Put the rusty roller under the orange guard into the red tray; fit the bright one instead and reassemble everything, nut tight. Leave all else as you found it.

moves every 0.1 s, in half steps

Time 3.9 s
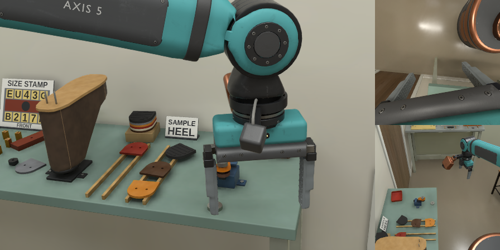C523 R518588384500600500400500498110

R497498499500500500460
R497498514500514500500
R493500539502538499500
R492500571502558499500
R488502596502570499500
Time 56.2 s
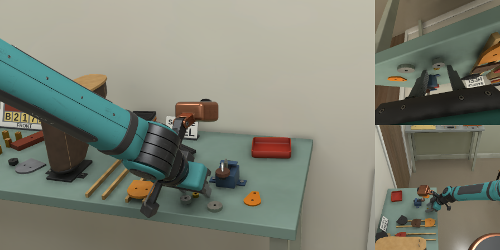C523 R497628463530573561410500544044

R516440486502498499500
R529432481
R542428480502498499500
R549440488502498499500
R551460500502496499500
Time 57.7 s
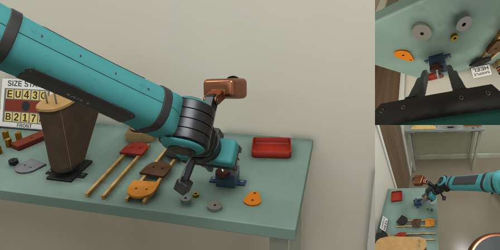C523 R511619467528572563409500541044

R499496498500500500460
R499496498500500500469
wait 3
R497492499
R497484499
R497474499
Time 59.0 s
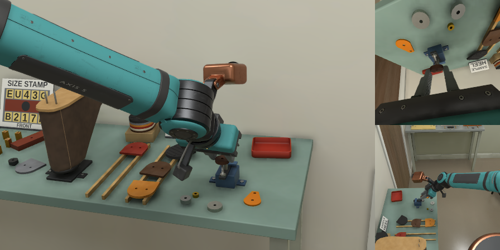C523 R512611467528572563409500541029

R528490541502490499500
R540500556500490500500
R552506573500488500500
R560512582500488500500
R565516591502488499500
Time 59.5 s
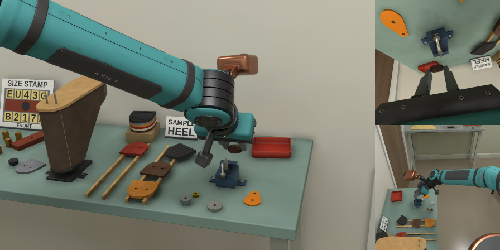C523 R519611478524572565406500534029

R568520594502490499500
R569520596502490499500
R568522594502490499500
R563520586502490499500
R556518578502490499500
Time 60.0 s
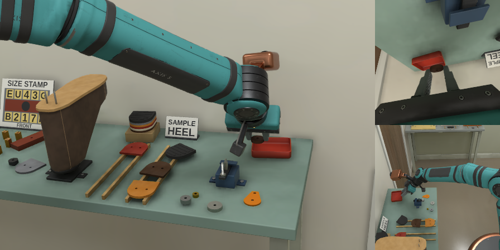C523 R535616499518572567403500526029

R545514565502488499500
R536510551502490499500
R524506530502492499500
hold
hold
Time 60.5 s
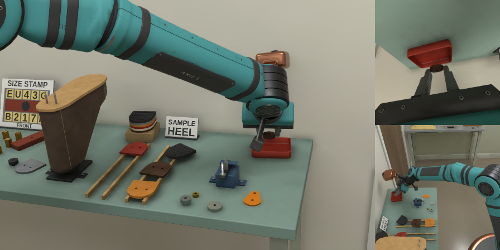C523 R542619509514572569402500520029

hold
R499516498
R499534498
R497544499498500501500
R497538499
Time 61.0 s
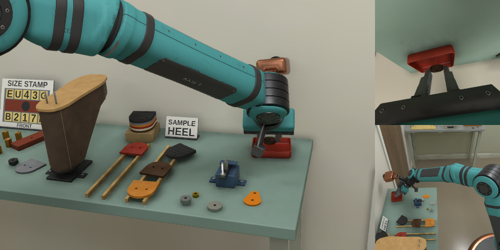C523 R543623509514571569402500520029

R497526499
R499518498
R499510498
hold
hold
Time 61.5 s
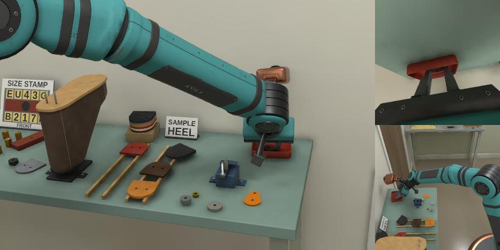C523 R542629509513572568402500520029

hold
R499496498500500500510
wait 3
R497496499
hold
R497494499
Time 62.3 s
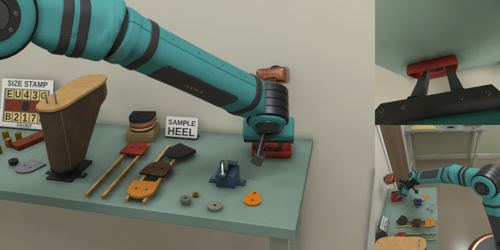C523 R542628509513572568402500520039

R497478497499502498500
R495460491499504498500
R485440478500506500500
R474432458500508500500
R459430434500508500500
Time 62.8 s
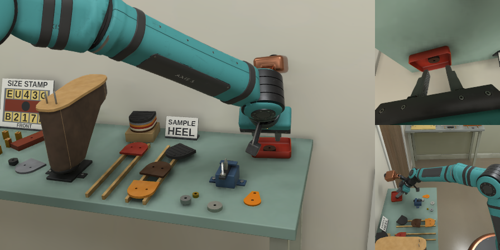C523 R541621507515572567403500522039

R445434414500510500500
R436442400500510500500
R430452391500510500500
R429464387498508501500
R428472386498508501500
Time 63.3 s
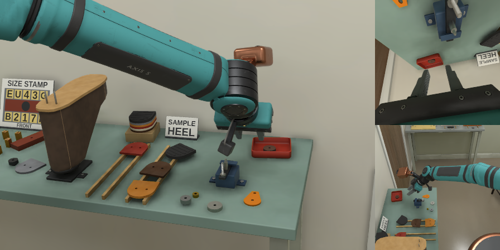C523 R527609484521572566405500530039

R427482386498508501500
R426492384498508501500
R426506384498508501500
R429522387498508501500
R436540402498510501500
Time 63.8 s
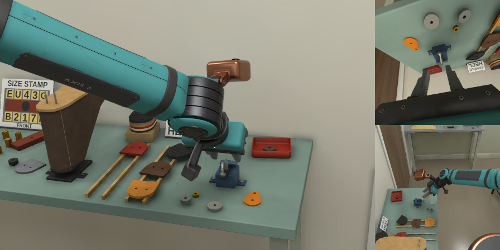C523 R512610461524573564406500535039

R447554419498510501500
R465562445498510501500
R479560465498508501500
R491542482498506501500
hold
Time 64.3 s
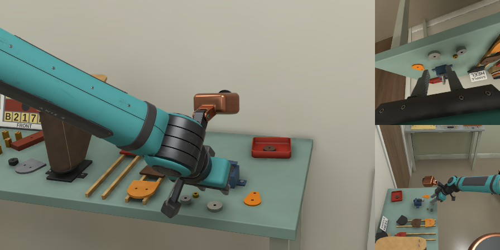C523 R506621452528573562409500541039

hold
R497498499
hold
hold
R499514498500500500505
R499528498
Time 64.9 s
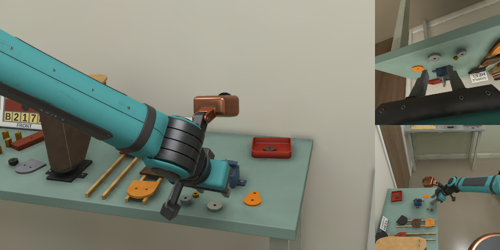C523 R506622451528573562409500541044

R499536498
R500530500
R497522499
R497516499
hold
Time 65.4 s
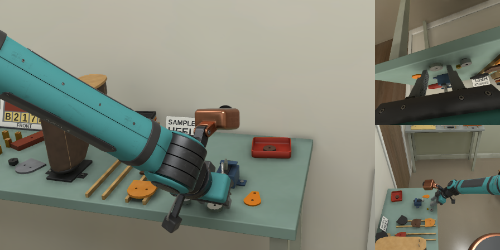C523 R506629451528573562409500541044

hold
hold
R499498498
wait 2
R499498498500500500460
R497498499500500500460
R497498499500500500460
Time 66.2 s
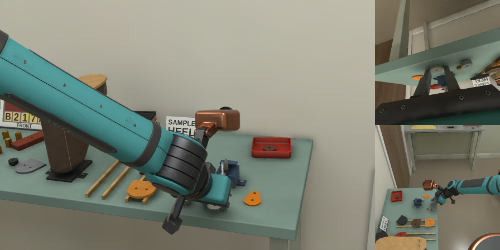C523 R506629451528574562409500541029

hold
hold
hold
R499482498
R500464500
R501442504
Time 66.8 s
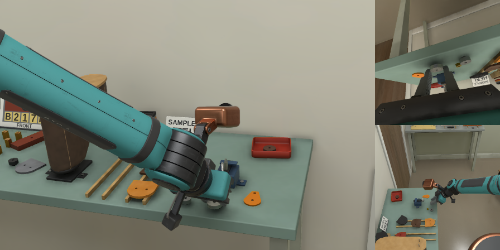C523 R506626452528574562409500541029

R502426512
R508414529
R515410546
R520424561
R522442566
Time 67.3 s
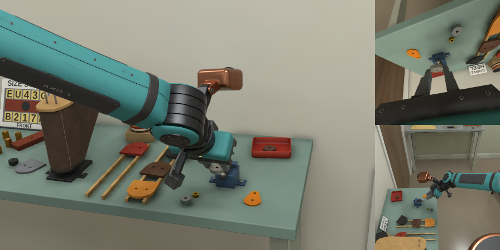C523 R509611460528574561409500541029

R519470559
R516490545
R510500526
hold
hold
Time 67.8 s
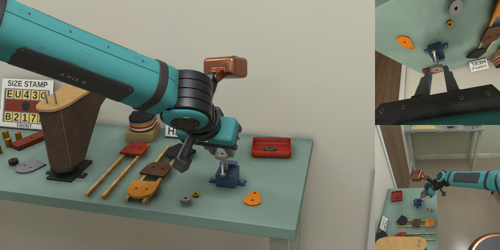C523 R512609467528574562409500541029

hold
R497506497
R497516497
R497520499
R499516498
R499510498
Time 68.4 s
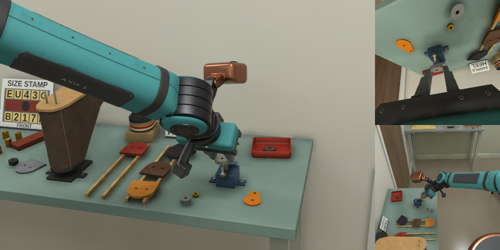C523 R511612467528574562409500541029

R499506498
hold
R497500499
hold
hold
hold
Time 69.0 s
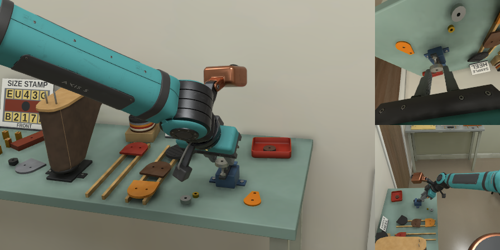C523 R511613467528574562409500541029

R499508498
R499518498
R499524498
R499524498
R497518499
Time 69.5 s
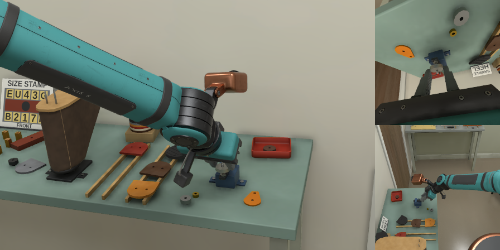C523 R512617467528574562409500541028

R497516499
hold
hold
hold
R499500498500500500513
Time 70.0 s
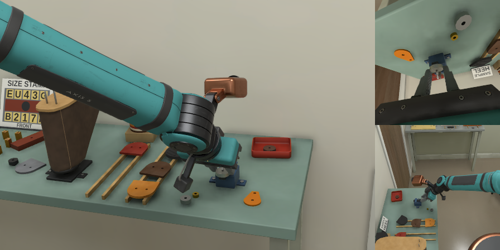C523 R511619467528573562409500541028

hold
hold
hold
R497494497
R494486489
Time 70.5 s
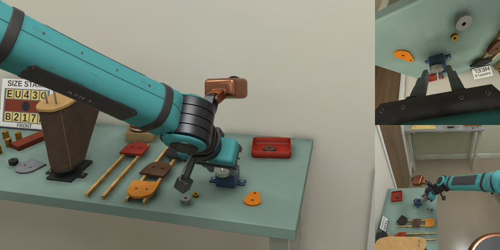C523 R511619467528574562409500541041

R487478481502504499500
R472476476502508499500
R456482478500512500500
R439498484500514500500
R433514491500514500500
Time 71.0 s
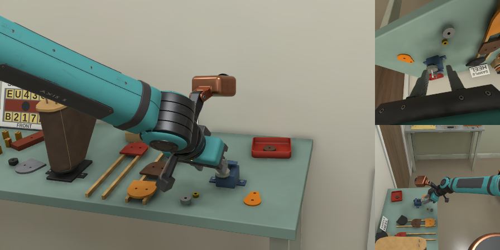C523 R504617464532573560412500547041

R439528497500514500500
R455532499500512500500
R474526499
R487512498500504500500
hold
